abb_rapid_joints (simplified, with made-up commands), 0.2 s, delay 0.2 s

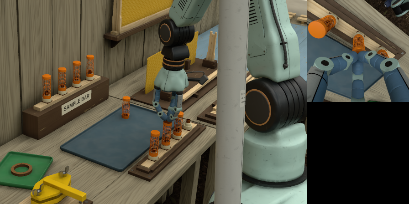R joints 5 11 132 2 29 -121, 333 -32 128, 0 0 -100, -41 91 0, 0, tips 0 -8 147, 7 4 148, -7 4 147. Torso joints 277. Base. Camera -594 898 776, 66 -62 -42, -66 -75 7
MoveAbsJ [5.3,11.5,131.9,1.6,28.8,-120.6], v10, fine, tool0;
g_MoveTo 0.3;
Set_thumb [0.0,-8.3,147.3];
Set_index [6.6,4.0,147.7];
Set_middle [-7.3,4.3,147.2];
Set_torso [277.2];
Set_base [0.0,0.0,0.0];

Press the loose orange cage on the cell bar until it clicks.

MoveAbsJ [5.3,12.7,132.0,1.7,27.6,-120.6], v30, fine, tool0;
g_MoveTo 0.0;
Set_thumb [0.0,-3.1,144.6];
Set_index [-0.4,0.0,144.7];
Set_middle [-0.1,0.1,144.2];
Set_base [-0.1,0.1,0.0];
